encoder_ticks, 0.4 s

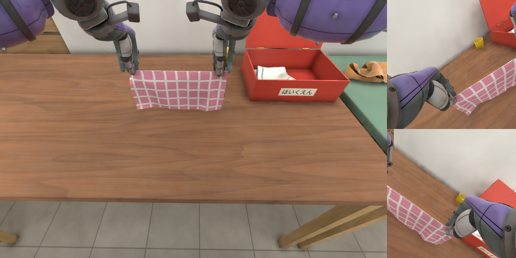R joints 135 30 -96 95 -114 74 -111, 619 -65 175, 0 0 -100, 100 0 0, 0, tips 15 38 125, 22 52 126, 4 51 126, -12 47 122. L joints 136 44 -98 99 68 -69 59, 619 159 174, 0 0 -100, -100 1 0, 0, tips 15 -43 122, 21 -57 125, 4 -53 124, -13 -52 121. Torso joints 329. Base. Head 0 49. Camera 191 0 427, 66 0 -75, 0 -100 0
3585,2392,953,3125,752,2889,784,0,15,38,125,22,52,126,4,51,126,-12,47,122,3594,2552,937,3171,2823,1263,2722,0,15,-43,122,21,-57,125,4,-53,124,-13,-52,121,329,0,0,2048,2049,2602

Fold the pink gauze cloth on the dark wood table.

3587,2391,955,3123,755,2891,781,0,17,55,119,20,41,122,4,47,124,-12,47,122,3598,2551,940,3170,2825,1256,2726,0,16,-50,120,20,-50,123,4,-53,123,-13,-51,121,329,0,0,2048,2049,2602
